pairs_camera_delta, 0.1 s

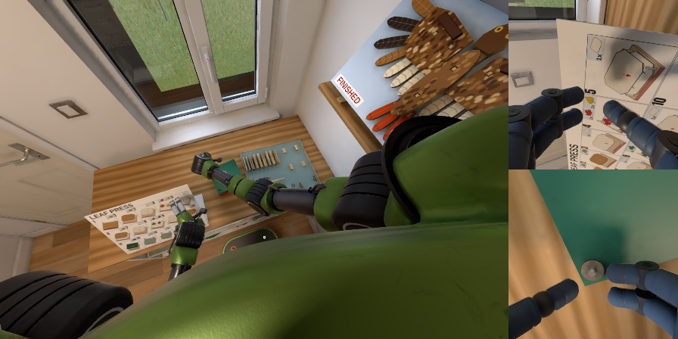R -255 0 992, -1 39 92, 19 91 -38, 23, tips 0 -21 129, 12 19 130, -12 19 131. L -327 151 726, -60 -48 64, 13 73 67, 18, tips 0 18 146, 12 -17 146, -12 -17 147. Base. Head -20 64. Camera 1771, 0 -43 -90

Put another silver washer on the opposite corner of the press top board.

R: position x=+32 y=-15 z=-35 rotation rx=-3.3 ry=+6.9 rz=+11.3 grip=-1 thumb thumb_x=+0 thumb_y=+0 thumb_z=+0 index index_x=+0 index_y=-1 index_z=+0 middle middle_x=+0 middle_y=+0 middle_z=+0 | L: position x=+0 y=+0 z=+0 rotation rx=+0.0 ry=-0.1 rz=+0.0 grip=-1 thumb thumb_x=+0 thumb_y=-1 thumb_z=-1 index index_x=+0 index_y=+1 index_z=+0 middle middle_x=+0 middle_y=+0 middle_z=+0 | base forward=+0 left=+0 turn_left=+0.0 | head pan=+0.1 tilt=+0.0
